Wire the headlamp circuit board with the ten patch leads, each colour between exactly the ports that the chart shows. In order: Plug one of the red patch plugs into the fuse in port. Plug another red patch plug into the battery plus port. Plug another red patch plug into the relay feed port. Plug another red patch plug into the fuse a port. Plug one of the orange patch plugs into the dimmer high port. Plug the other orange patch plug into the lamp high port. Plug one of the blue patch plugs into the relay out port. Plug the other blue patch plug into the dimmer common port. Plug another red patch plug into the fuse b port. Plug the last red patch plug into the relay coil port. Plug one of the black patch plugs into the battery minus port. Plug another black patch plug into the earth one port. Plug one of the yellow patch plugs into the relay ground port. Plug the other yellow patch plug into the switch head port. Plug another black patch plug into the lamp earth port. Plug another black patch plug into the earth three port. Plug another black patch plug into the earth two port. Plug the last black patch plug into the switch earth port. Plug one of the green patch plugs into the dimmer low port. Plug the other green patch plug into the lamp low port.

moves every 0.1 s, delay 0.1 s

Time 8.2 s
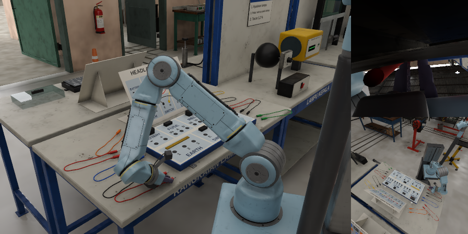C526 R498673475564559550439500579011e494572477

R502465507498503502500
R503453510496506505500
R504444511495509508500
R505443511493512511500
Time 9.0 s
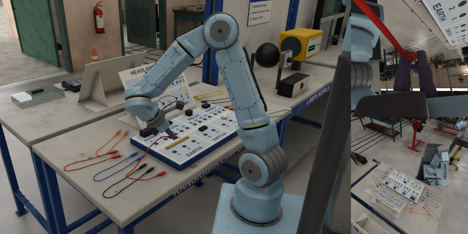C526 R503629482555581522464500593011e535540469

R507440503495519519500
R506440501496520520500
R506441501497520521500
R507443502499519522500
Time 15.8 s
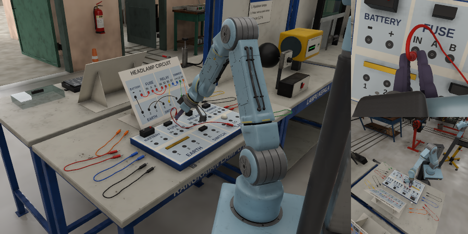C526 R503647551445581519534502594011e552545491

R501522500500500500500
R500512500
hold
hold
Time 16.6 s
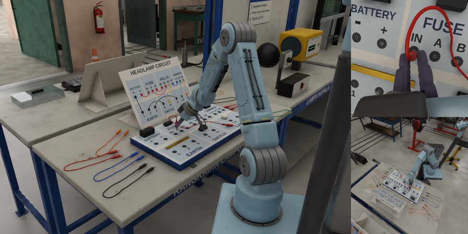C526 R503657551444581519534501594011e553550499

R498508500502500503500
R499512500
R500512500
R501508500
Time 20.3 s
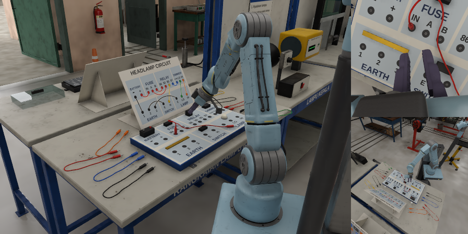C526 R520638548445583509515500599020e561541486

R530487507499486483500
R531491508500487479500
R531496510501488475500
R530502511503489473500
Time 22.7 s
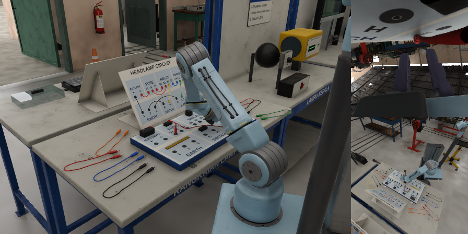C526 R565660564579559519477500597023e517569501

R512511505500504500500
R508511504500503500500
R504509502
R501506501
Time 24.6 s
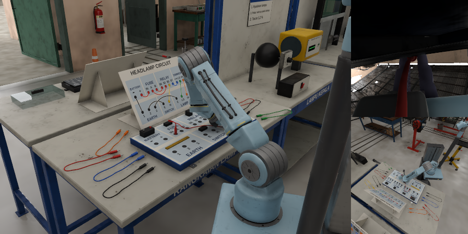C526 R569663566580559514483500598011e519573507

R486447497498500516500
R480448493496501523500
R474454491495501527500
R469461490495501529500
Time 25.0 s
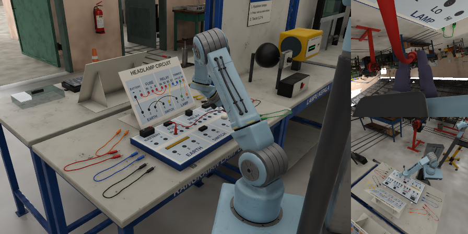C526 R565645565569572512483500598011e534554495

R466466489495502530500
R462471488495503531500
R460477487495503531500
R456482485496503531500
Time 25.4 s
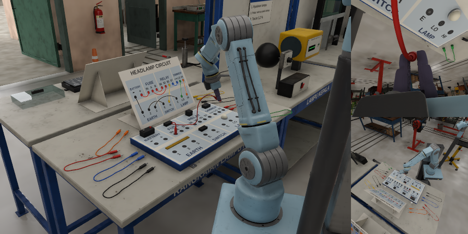C526 R550627559527596504485500599011e549543486

R453486483496504531500
R450491483497505530500
R448497482497506529500
R446505481498507526500
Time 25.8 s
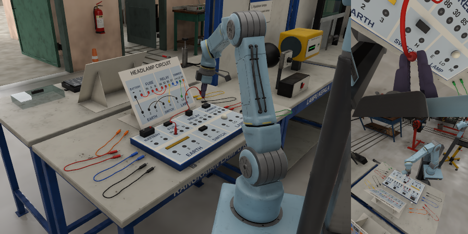C526 R530621552483598499490500600011e556539481

R447514482499508522500
R451524483500509518500
R455533483500509515500
R463541486500508510500
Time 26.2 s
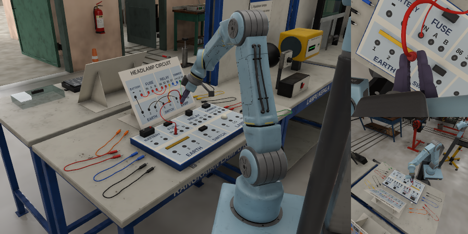C526 R507626544451587501501499600011e556539480

R472546490500508506500
R480548492500506504500
R488545494500504502500
R495537497
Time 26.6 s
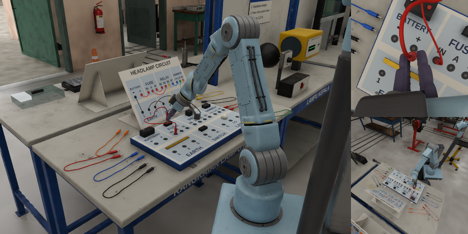C526 R493645539441581507511500599011e552544489

R498527498
R500515499
hold
hold
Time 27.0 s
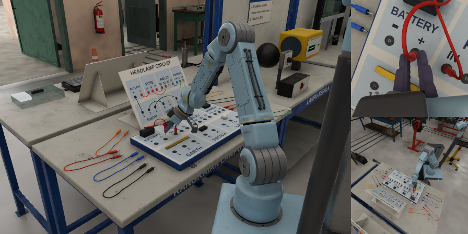C526 R492657539441580508512500599011e552550498

hold
R499503500e495500500
R499506499e495502502
R499509499e499505506
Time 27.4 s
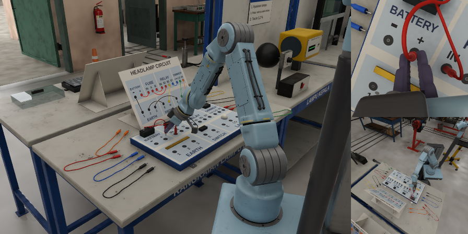C526 R492658539441580508513500599011e551550498

R500511500e501507509
R500511500e501506509
R500509500e501505507
Re501503504
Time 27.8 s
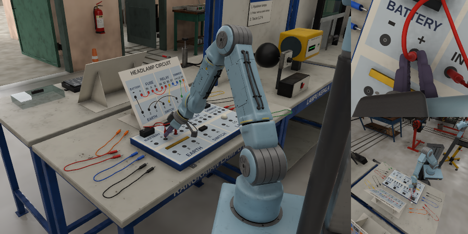C526 R491662539441580508513500599011e551553502

R500502500500501499500
R500502500
hold
hold
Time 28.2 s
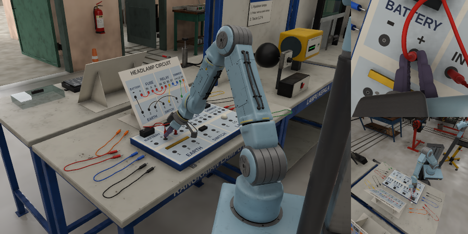C526 R491662539441580509513499599011e551553502

R500505500
R500509500
R500511500
R500511500
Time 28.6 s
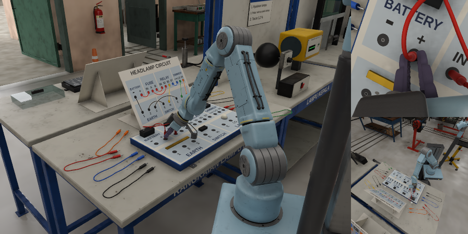C526 R491664539441580509513499599011e551554503

R500510500
hold
R500503500
R500501500
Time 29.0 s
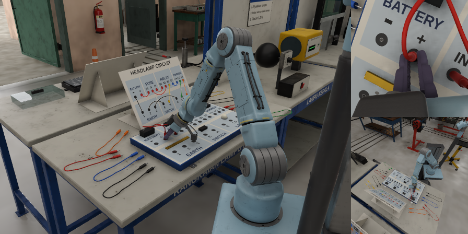C526 R491665539440580509513499599011e551555505

R500500500
hold
hold
R500500500500500500510
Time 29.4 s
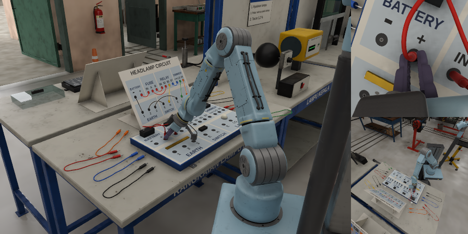C526 R491665539441580508513499599011e551555504

R500500500500500500507
hold
hold
R501500500
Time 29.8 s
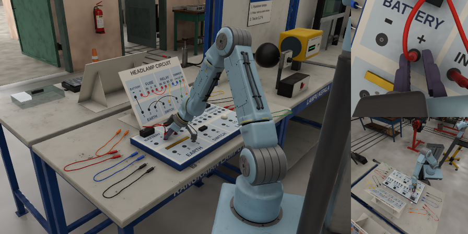C526 R491665538441580508513499599018e551555504

R502498498
R503494497
R505487497
R506480497500499499500
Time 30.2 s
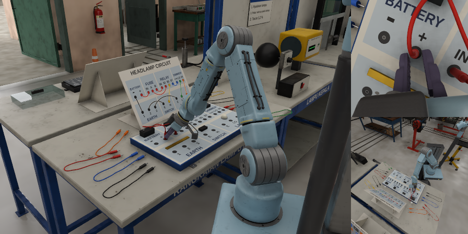C526 R492663538441580508513499599018e551554503

R504475496500498496500
R500475494499497493500
R496477493499495490500
R494479491499494488500
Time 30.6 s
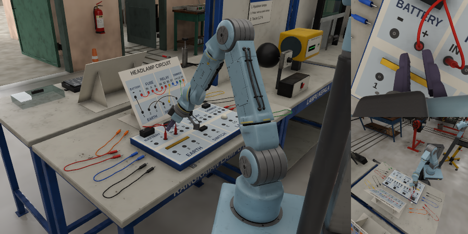C526 R494652535447585506510499600018e549547492

R490481490499494487500
R486483488499494485505
R482485487499493483500
R478486485500492481500
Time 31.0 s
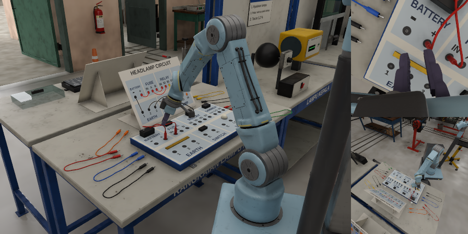C526 R489644531466594500501500600023e540543480

R473489483501490478500
R467491480502489476500
R463495479503489474500
R460498479504488472500
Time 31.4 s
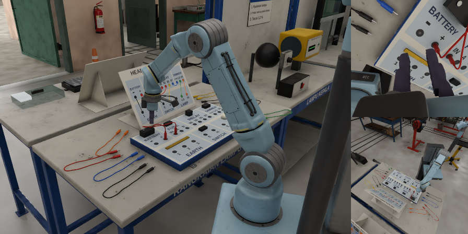C526 R477639523499600500487500599023e525545472

R457503479506487472500
R456508479507487472500
R457513479508487472500
R457520481508488473500
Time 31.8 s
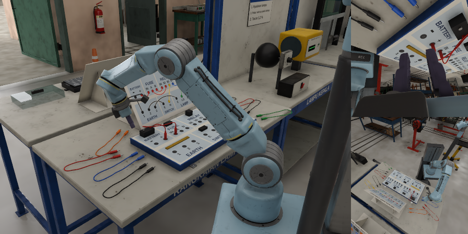C526 R458639514539591514469499595023e502559465

R460527483509488475500e448564486
R463533485510488476500e456568493
R470540488509490479500e463569495
R479545492507493484500
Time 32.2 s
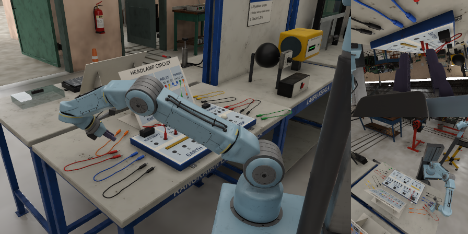C526 R441650507564568535453499588023e480585459

R489540496504496491500
R496530498
R499516500
R500507500
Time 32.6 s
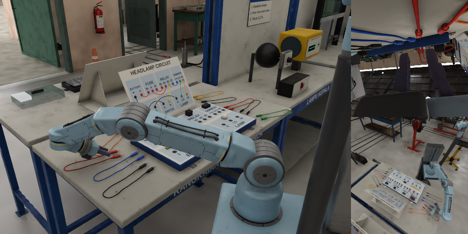C526 R436665505570559542449499586023e471605457

hold
hold
R506502505
R511505510
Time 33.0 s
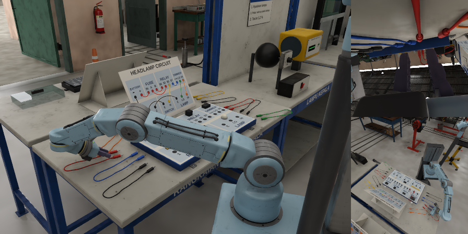C526 R436666506569559542449500586023e471607458

R513506513
R513508512500501500500
R510509509
R506509506
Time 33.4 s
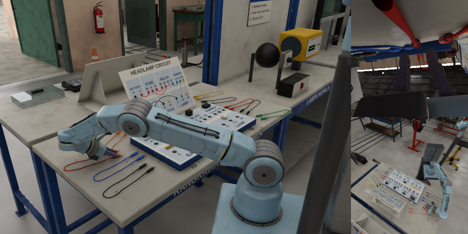C526 R442669511570559541450500586023e473604460

R503508503
R501506501
hold
R500501500
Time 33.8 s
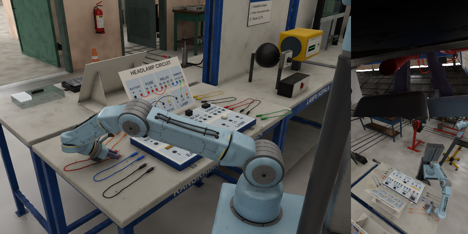C526 R443672512570559541450500586023e473604462

R500500500500500500477
hold
hold
hold
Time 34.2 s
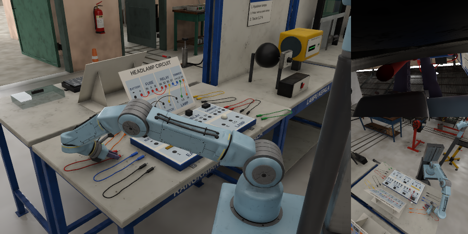C526 R443672512570559541450500586012e473605462

hold
hold
hold
hold
R502490501
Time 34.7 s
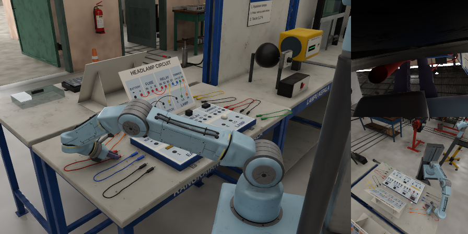C526 R443672512570559541450500586011e473605462

R504478501
R507463502498500502500
R509452503497500504500
R510444504496501508500
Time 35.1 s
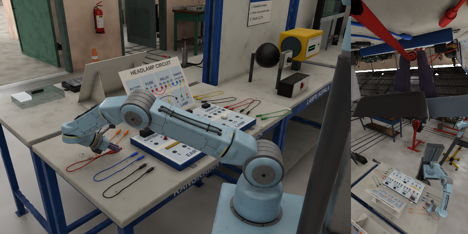C526 R445660513569561540450500586011e475597461

R508440503494501511500
R507439504493501512500
R507440504493502513500
R508438505492503514500
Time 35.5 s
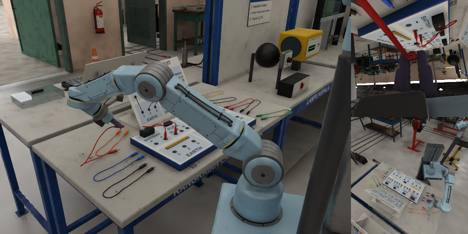C526 R450634514558575533451500587011e487575462

R508438504492503515500
R507439503492503515500
R508439501492503515500
R508439500492504515500
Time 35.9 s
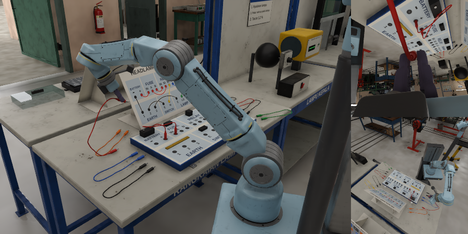C526 R453607516540589521455500589011e501559465

R508440499493505514500
R507444498494505514500
R507448497494505514500
R508453496494506514500
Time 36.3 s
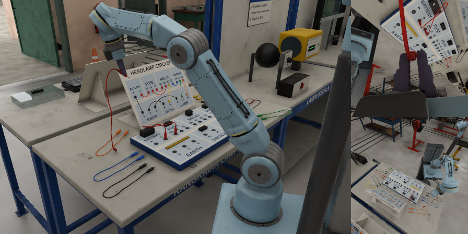C526 R457582515520598509461499592011e511552467

R508459495494506513500
R511462492495506512500
R514463490496506512500
R518467488497506510500
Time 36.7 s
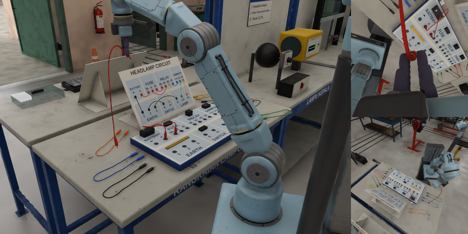C526 R461563512501600501470500595011e519547468

R521472487497507509500
R524480484498507509500
R528489483498506508500
R532495484499504506500
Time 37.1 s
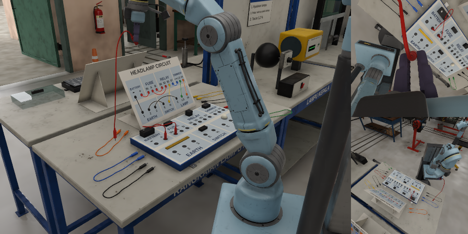C526 R471553505486599497479500598011e532539462

R536498488500503503500
R540498492500501501500
R542499496
R545500500500500500500
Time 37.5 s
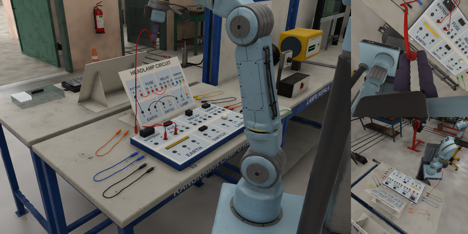C526 R488552501482598497482500598011e550532452

R546499503
R547499507
R545499511
R540500513
